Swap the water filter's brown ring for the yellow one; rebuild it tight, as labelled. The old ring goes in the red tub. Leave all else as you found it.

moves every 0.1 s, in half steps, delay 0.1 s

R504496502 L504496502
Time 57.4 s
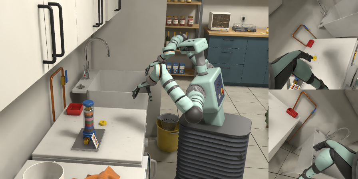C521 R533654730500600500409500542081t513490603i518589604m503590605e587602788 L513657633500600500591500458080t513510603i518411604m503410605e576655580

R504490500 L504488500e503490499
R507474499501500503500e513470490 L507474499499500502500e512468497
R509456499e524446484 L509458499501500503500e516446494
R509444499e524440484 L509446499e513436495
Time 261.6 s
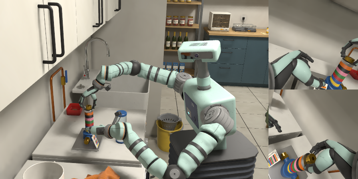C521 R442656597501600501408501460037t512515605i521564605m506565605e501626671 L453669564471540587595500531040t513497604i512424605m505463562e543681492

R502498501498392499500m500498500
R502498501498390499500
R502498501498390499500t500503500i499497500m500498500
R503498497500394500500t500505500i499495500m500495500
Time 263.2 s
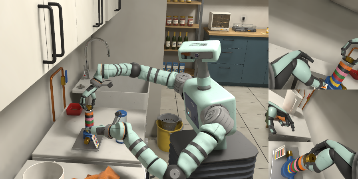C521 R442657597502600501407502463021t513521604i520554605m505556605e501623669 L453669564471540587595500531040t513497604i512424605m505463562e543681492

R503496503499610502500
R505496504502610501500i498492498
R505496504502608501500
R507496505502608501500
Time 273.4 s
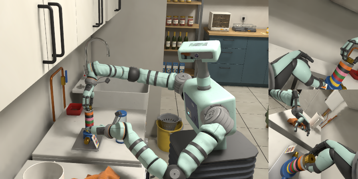C521 R442656597501600501445501416023t513519604i520553606m506555606e500631671 L453669564471540587595500531040t513497604i512424605m505463562e543681492

R500498504499608502500t501511498m499493497
R501498503500608500500
R502496505500610500500e500442454
R502496505499610502500t501509498
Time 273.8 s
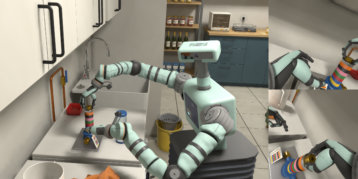C521 R442657598502600500402502483021t513520604i521553606m505556606e501619667 L453669564471540587595500531040t513497604i512424605m505463562e543681492

R505498504501608503500
R505498504502608501500
R505498504502610501500
R507498505502610501500
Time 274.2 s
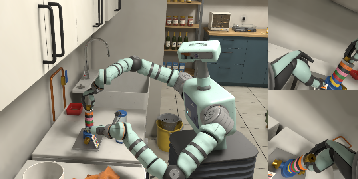C521 R441657598501600499414502551021t513521604i521553606m505556606e501612654 L453669564471540587595500531040t513497604i512424605m505463562e543681492

R507496503502588501500
R507496503502546501500
R507496503
R507496503501502503500t499508499
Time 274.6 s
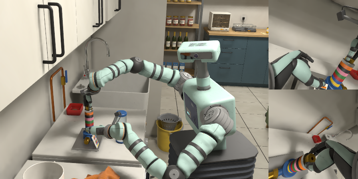C521 R441656598501600499450501587021t514520604i521553606m505556606e503609636 L453670564471540587595500531040t513497604i512424605m505463562e543681492

hold
hold
R504496502
hold
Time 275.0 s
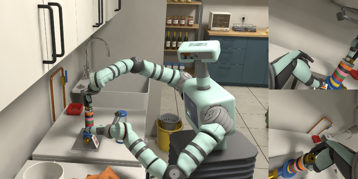C521 R441656598500600500450500587022t514520605i521554606m505555606e503609636 L453669564471540587595500531040t513497604i512424605m505463562e543681492

R506496502
Rt498509498i498492498m500493498
R504496502
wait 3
R506498502500502500500t499507498i499494498m500495498
R507498503500496500500t500502500i500498500m500498500
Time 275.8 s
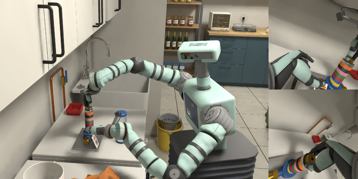C521 R441656598500600500451500587021t513520605i520553606m505555606e503609635 L453669564471540587595500531040t513497604i512424605m505463562e543681492

R506498502500458500500t500499500i500501500m500501500
R506498502500414500500i500501500m500501500
R504498502500394500500t499498500i500501500m500502500
R502498501499390502500t499498500i500501500m500503500
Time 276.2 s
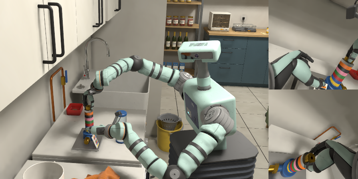C521 R442656598501600500414501550026t513518605i521557606m505557606e501611651 L453669564471540587595500531040t513497604i512424605m505463562e543681492

R500498500497390501500t500495500i499505499m500507500
R501496498500390500500t500496500i499508499m500508500
R501496498500390500500t500499500i499507498m500507499
R502496501500390500500i500503499m500502499
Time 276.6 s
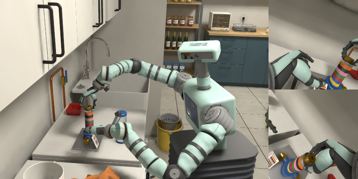C521 R442657598501600501405501470037t513515605i520564605m505564606e501622669 L453669564471540587595500531040t513497604i512424605m505463562e543681492

R501496503497392501500i500499500m500499500
R499498502497392501500t500504500m500497500
R500498500498392499500t500506500i500496500m500495500
R503498499500398500500i500495500m500495500
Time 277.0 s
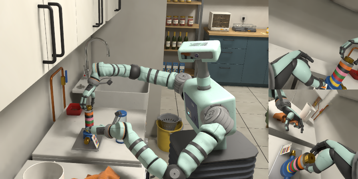C521 R442656598501600501457501409032t513518605i520563605m505562605e499632669 L453669564471541587595500531040t513497604i512424605m505463562e543681492

R505498498499438502500t500505500i500495500m500495500
R505498498499488502500t499500500i500496500m500495500
R504496502502544501500i500495500m500495500
R502496501502588501500i500495500m500495500
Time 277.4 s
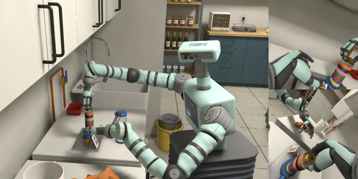C521 R442656598500600501469501405026t512519605i520557605m505557606e499633667 L453669564471540587595500531040t513497604i512424605m505463562e543681492

R502496501500604500500t500503499i500499500m500499499
R501496503497608501500t501508498i500499499m500498498
R502498501499608502500t502512497i499498499m500497498
R502496501499608502500t503512498i499496499m500495499
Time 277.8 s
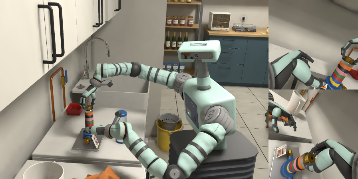C521 R442657598501600500410501456023t511521604i520557605m505556605e501623671 L453669564471541587595500531040t513497604i512424605m505463562e543681492

R503496499499608502500t503511498
R503496499500610500500i499495499
R502496501502610501500
R502496501502608501500
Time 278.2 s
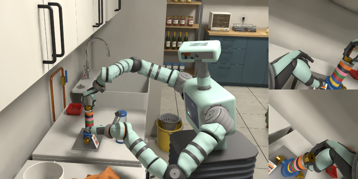C521 R442657598501600499407502536022t512521604i520556605m505555605e501613656 L453669564471540587595500531040t513497604i512424605m505463562e543681492

R502498501502608501500
R502496501502602501500t502508498i500497499m500497499
R502496501504566502500t501503500i500499500m500499500
R502496501502518501500t500499500i500501500m500501500
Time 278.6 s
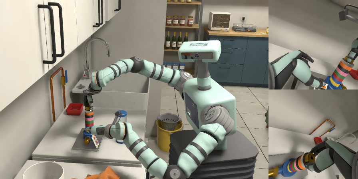C521 R442657598501600500450501586023t511520604i520557605m505556605e502609636 L453669563471540587595500531040t513497604i512424605m505463562e543681492

R501496503499460502500i500501500m500501500
R501498503499414502500t501498500i500502500m500502500
R501496503500396500500t501498500i500503500m500502500
R502496501500392500500t500495500i500505500m500507500
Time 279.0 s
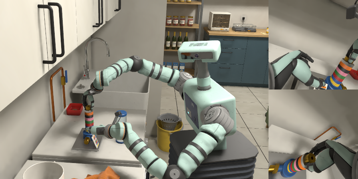C521 R442657598501600500419501559027t512519605i520559605m505558605e501610646 L453669564471540587595500531040t513497604i512424605m505463562e543681492

R502496501499392502500t501497500
R502496501498390499500m500504500e501550581
R502498501498392499500
R502498501500392500500
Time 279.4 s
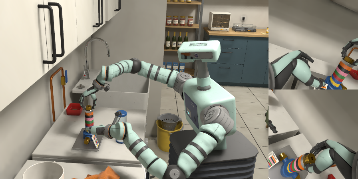C521 R442656598501600501402501479035t513516605i520563605m505563605e501619666 L453669564471541587595500531040t513497604i512424605m505463562e543681492

R502498501500392500500
R500498500498392499500t500504500i500497500m500497500
R501498498498392499500t500506500i500495500m500495500
R503500499498398499500m500495500
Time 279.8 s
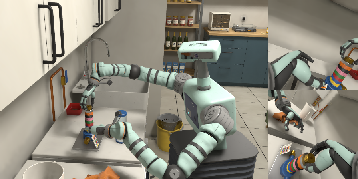C521 R442656598500600501448501415032t513517605i520561605m505562605e500629672 L453669564471541587595500531040t513497604i512424605m505463562e543681492

R505498498498438499500t500505500i500495500m500495500
R505498498500488500500t500499500i500495500m500495500
R504496500502544501500t500499500i500495500m500495500
R502498501502588501500i499500500m500495500
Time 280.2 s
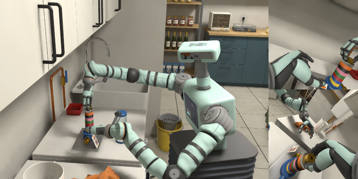C521 R442656598500600500469500405025t512518605i520556606m505556606e499632668 L453669564471541587595500531040t513497604i512424605m505463562e543681492

R501496503500604500500t501505499i499499499m500499499
R503496503500606500500t501509498i499497499m500497498
R501498503500608500500t501513497i500494498m500494497
R501496503499608502500
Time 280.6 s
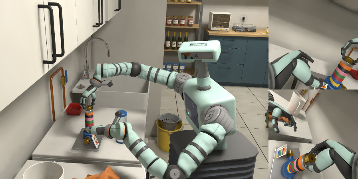C521 R442657598502600500410501456023t513520604i520556605m506556605e501623671 L453669564471540587595500531040t513497604i512424605m505463562e543681492

R503496503501608503500i499494499
R503496503502608501500m499493498
R503496503500608500500
R503496503500608500500
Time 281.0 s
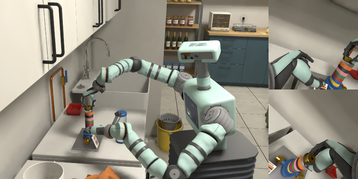C521 R442657598501600500403501526022t513521604i520555605m505556605e501615661 L453669563471540587595500531040t513497604i512424605m505463562e543681492

R505498504502608501500
R506498502502600501500t500508499i499496499m500495499
R506496502501564503500t500503500i500499500m500499500
R506496502499520502500t500499500i500501500m500501500
